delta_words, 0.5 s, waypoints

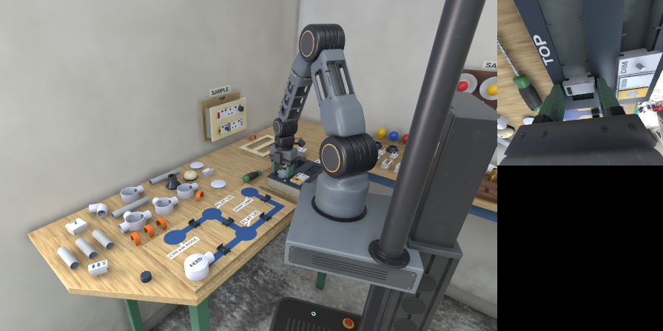R 135 554 1015, 0 100 1, 76 1 -65, 54. Base. Camera 626, 0 46 89, 100 0 0

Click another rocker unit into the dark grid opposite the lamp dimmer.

R left 19 up 21 away 5 cw 3 B500500500
